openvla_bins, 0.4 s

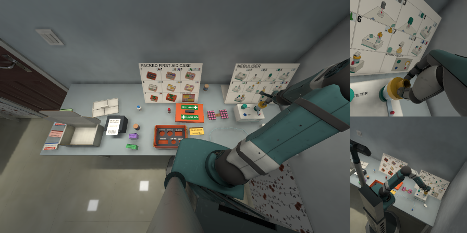R 586 -91 756, 3 39 92, 72 -64 25, 8, tips 16 31 124, 16 63 125, 7 45 64. Base. Camera 822, 0 -40 -92

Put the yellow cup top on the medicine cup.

128 128 128 128 128 128 22 117 128 129 138 128 129 128 128 130 128 128 128
